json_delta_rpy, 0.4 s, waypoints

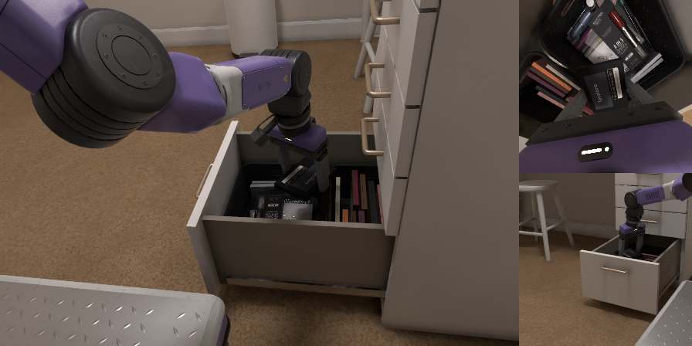R 663 -368 212, 15 -9 -98, 51 86 0, 84. Camera 33 -432 731, 76 20 -62, 17 -98 -11

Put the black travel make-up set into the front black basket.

{"arm": {"position": {"x": -25.8, "y": 86.8, "z": -13.7}, "rotation": {"roll": -0.1, "pitch": 0.2, "yaw": 27.9}, "grip": 0.71}}
